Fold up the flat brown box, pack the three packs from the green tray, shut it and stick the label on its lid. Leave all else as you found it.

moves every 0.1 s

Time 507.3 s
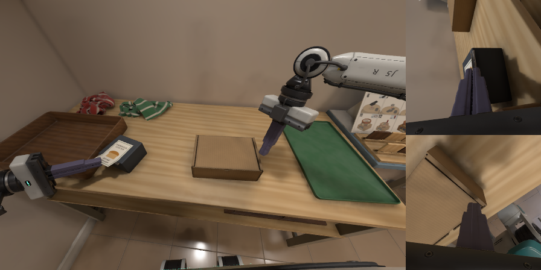C545 R549589318483596479554491416000e614520280 L410598320582529550486594468000e360536225 E497546

Le499501500
Le499501501
R499500502500501500500 L500505499e499499499
R498500504501503499500 L500497499e500498495
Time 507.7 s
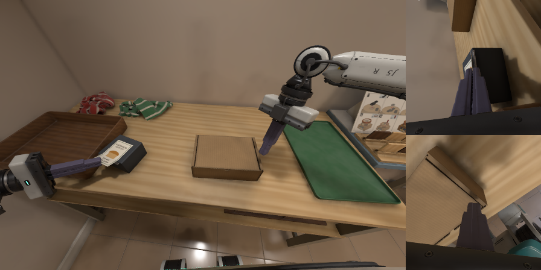C545 R549588318483596479553491416000e614520279 L411598319582530549485593467000e360536224 E497546

R495499507501507498500 L500488499497500501500
R492496510502511498500 L500477499
R490495514503515497500 L503471499
R489495516504517497500 L511466501500499500500
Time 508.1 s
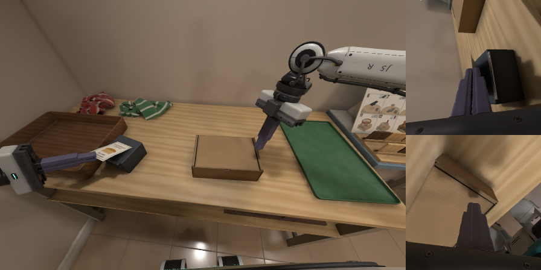C545 R546587323484598485536492407000e612518281 L412588319581532549485593466000e360536219 E497546

R489496517504517497500 L524471502501497500500
R489495517503517497500 L539484502501496499500
R488495518504517496500 L548495503502495499500
R488495518504517496500 L550499504502495499500
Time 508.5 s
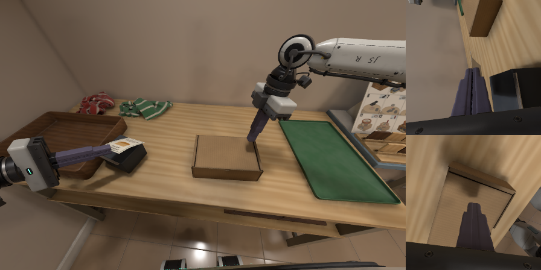C545 R541585331487599495510496401000e608515285 L429582320578530555487593467000e360535214 E497546

R490496515503516497500e487491506 L551499503502495499500e499469524
R492497512503513498500e489491504 L551499502502495499500
R494497509502509499500 L562499505502494500500
R497498505501505499500 L572500510502494499500
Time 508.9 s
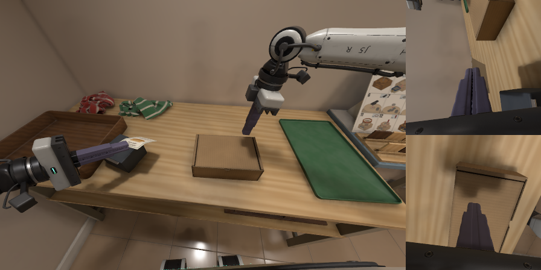C545 R538582336489599500493499400000e603511287 L444579322575527560490595470000e360531219 E497546

R500500503 L570503512500494499500
R500500502501501500500 L560504512500494500500
R499500500 L549500514502495500500e511561530
L547498515502494499500
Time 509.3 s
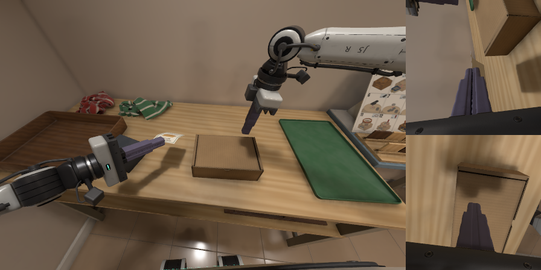C545 R538582336490599501491500400000e602511288 L470580327570526566493595470000e362549235 E497546

L549499513501494500500
L550498510502495500500
L551499505502495500500
L551500500502495500500
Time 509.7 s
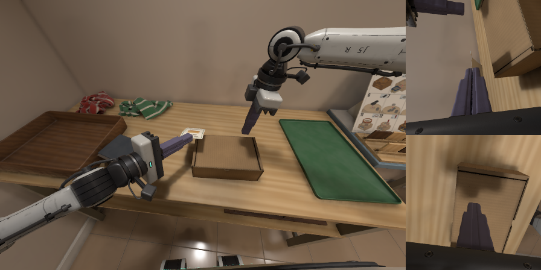C545 R538583336490599501491500400000e602511288 L492580330565524572496596472000e379578249 E497546

L551501497502495499500
L550504491502496499500
L549508484
L541509483500499500500
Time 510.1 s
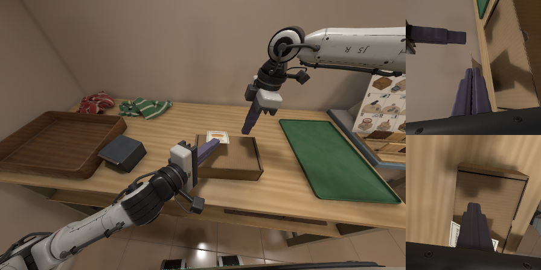C545 R538583336490599501491500400000e602511288 L514582324562522576498597474000e404597254 E497546

L528507486
L515504491
L505502496
hold
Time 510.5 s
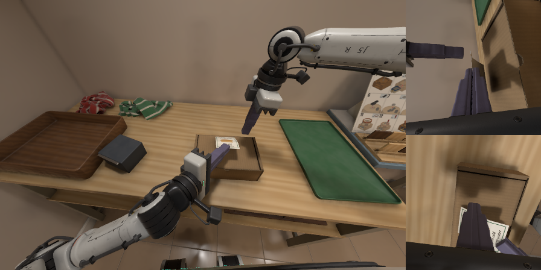C545 R538583336489599501491500400000e602511288 L519584321561522576498597474000e413602252 E497546

hold
R492503501500500498500 L500507500
R483508502499500495500 L500513500
R473514504499500493500 L500514498
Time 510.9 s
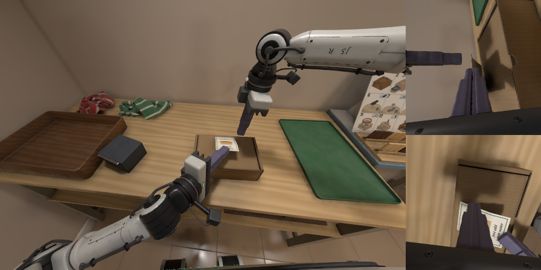C545 R532585337494600500491499400000e598510291 L519587321561522576498597474000e412602251 E497546

R468519504500500493500 L500512496
R475525502500500495500 L499512495
R485528501 L499511495
R493523501 L500510496
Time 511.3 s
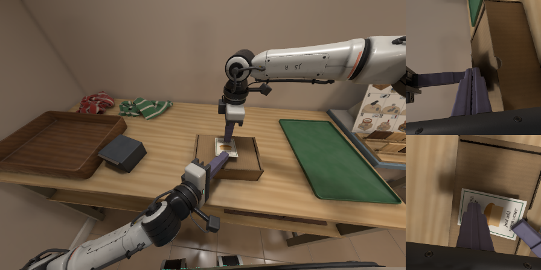C545 R523596338501600499491499400000e585513298 L519592319561522576498597474000e411603246 E497546

R498516501 L500508497
R500511500 L500505498
R500509500
hold
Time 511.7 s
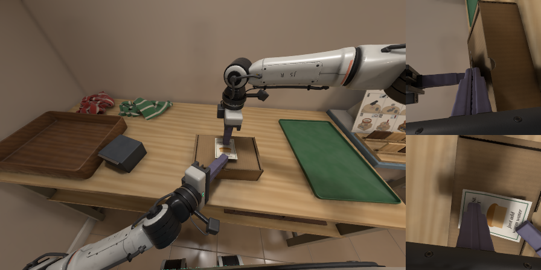C545 R523599339500600500491500400000e584516299 L519594319561522576498597474000e410603245 E497546

hold
hold
L500498500500500500514
hold
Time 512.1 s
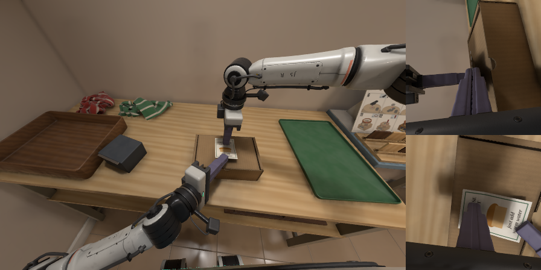C545 R523599339500600500491500400000e584516299 L519594319561522576498597474000e410603245 E497546

R500507500 L500497500
L499497498
L494498493
L488500489500501500500
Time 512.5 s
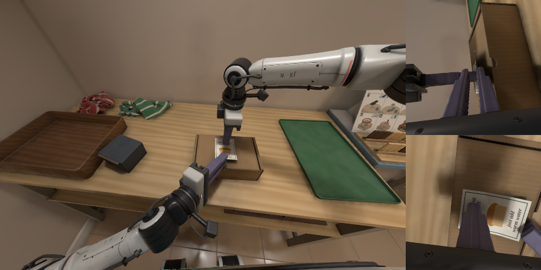C545 R523599339500600500491500400000e584516299 L517593316561522576498597474014e409603244 E497546

L482497489502503503500
R500505499 L479493492504506506500
R500498498 L479491498506510508500
R500490494 L479490503508512510500
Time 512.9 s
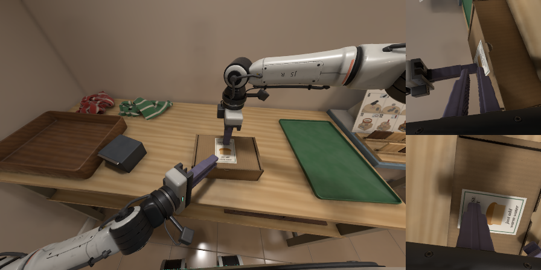C545 R523598338500600499491499400000e584515299 L508590314568523570486597482014e395595245 E497546

R499488482e506489495 L479488503508512511500
R498494471e509488493 L480488502508512511500
R499504478 L480489502508512510500
R500510491 L480489503508512510500
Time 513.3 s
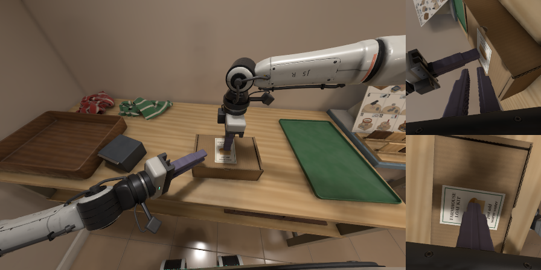C545 R522597329500600500491500400000e587512297 L499584315576526560468595499014e378575252 E497546

R500512498 L480489503508513511500
R500511500 L480489503507512511500
R500507501 L481490503506511509500
R500505500 L484492503506509508500
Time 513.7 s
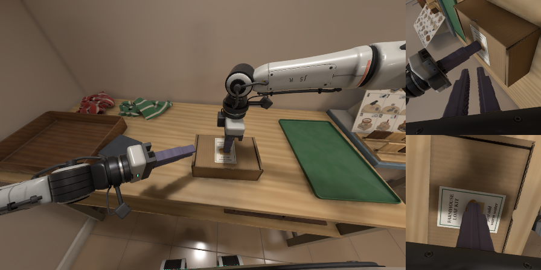C545 R522599329500600500491500400000e587513297 L490580316581531550456588516014e368553254 E497546

R500497499 L489495503504506505500
R500490495 L494498502502503503500
R499488482
R498494472
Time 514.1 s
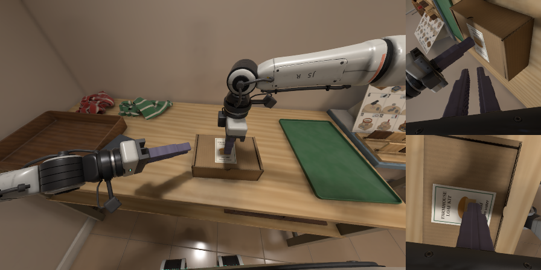C545 R522596323500600500491500400000e589511296 L488579317582533547453586521014e366545253 E497546

R498504479
R499511491 L500500500
R500513498
R500511500
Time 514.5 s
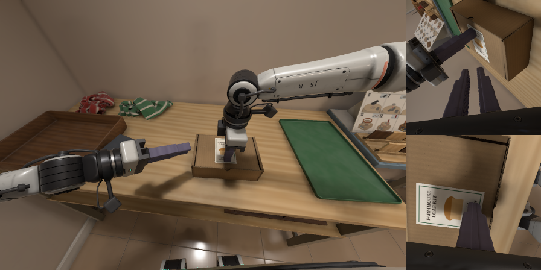C545 R521599319500600500491500400000e589512296 L488578317582533547453586521014e366545253 E497546

R500506500
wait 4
L500501501
hold
hold
L500500501
hold
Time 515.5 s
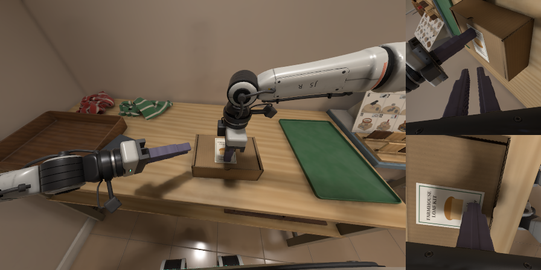C545 R521599319500600500491500400000e589512296 L488579317582533547453586521014e366545253 E497546

R500505500500500500540 L499500502500500500540
R500498500500500500540 L492500507500498501540
R501487500499500500540 L484500514501496501540
R506473500499499501540 L478500518502494502534
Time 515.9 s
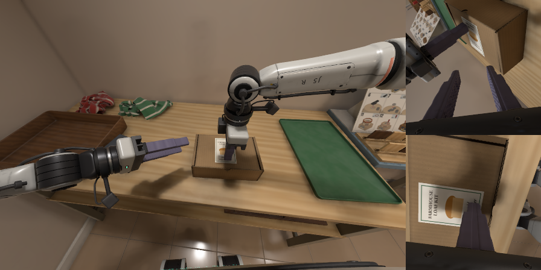C545 R522595319500600500491500400003e590511295 L484579321579533551452585520058e365544251 E497546

R514466499500498502540e518484486 L474500520502493503500
R527470497501497502540 L473500522502492503500
R537478495501496503524 L474500521502493502500
R541482494500495504500 L478500517501494502500
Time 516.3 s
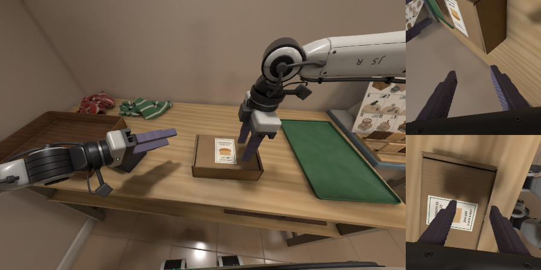C545 R534584317495600501497501400060e602507286 L472579330572535560446583517060e364542247 E497546

R542482494500495504500 L485499512501496502500
R542482494500495503500 L492500507
R542483494500495503500
R540483495500495503500 L500500500500499500500
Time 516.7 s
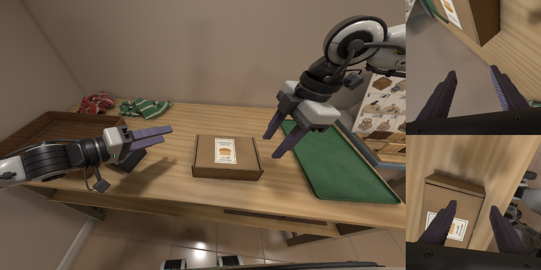C545 R553576314489599501504502400060e619512271 L469579333570535562445582516060e363541246 E497546

R537485495500496503500
R527489497500497502500
R516494498
R507497499e502498495
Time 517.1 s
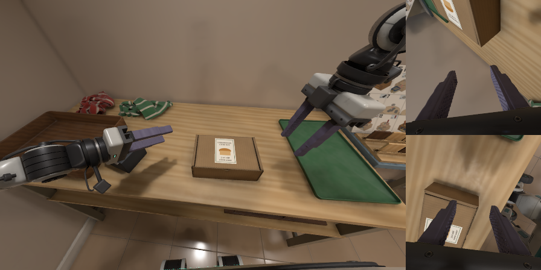C545 R563572313486599501508502400060e626516261 L469579333570535563445582516060e363541246 E497546

hold
hold
R499501500500500500500
hold
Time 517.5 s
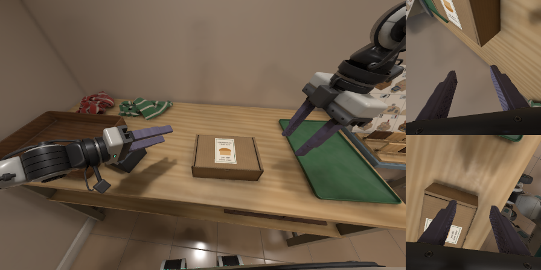C545 R563571312486599501508502400060e626515260 L469579333570535563445582516060e363541246 E497546

R500500500
hold
hold
hold
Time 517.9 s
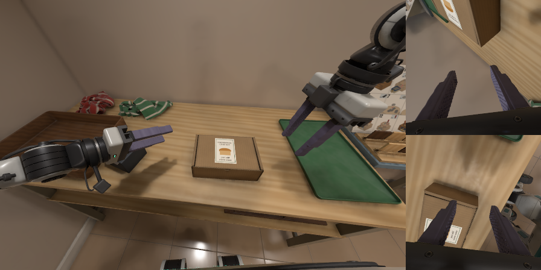C545 R563571312486599501508502400060e626515260 L469579333570535563445582516060e363541246 E497546

hold
hold
hold
hold
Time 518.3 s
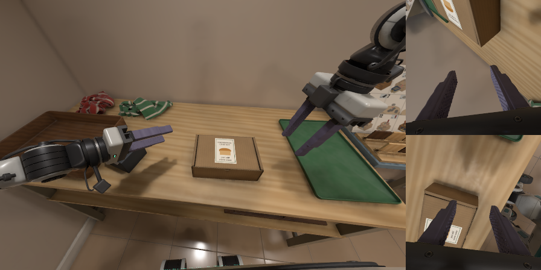C545 R563571313486599501508502400060e626515260 L469579333570535563445582516060e363541246 E497546

done
